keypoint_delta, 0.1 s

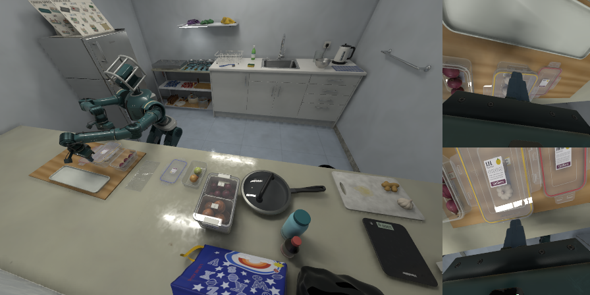R -826 685 846, 1 99 -16, -96 6 27, 0. L -847 682 635, -18 96 21, -94 -23 24, 0. Base. Camera 1640, -3 69 72, 100 4 0

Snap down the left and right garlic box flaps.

R456500471522498505523502505 L540501534486498489494502487
